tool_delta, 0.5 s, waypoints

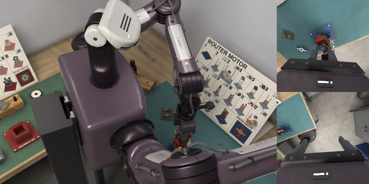R 387 811 320, 0 100 0, 39 0 -92, 110. L 167 1099 751, 0 100 0, 14 0 -99, 31. Base. Camera 1269, 0 75 66, 100 0 0

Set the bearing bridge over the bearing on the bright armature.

R500500500 L477467459499505506500 B500500500
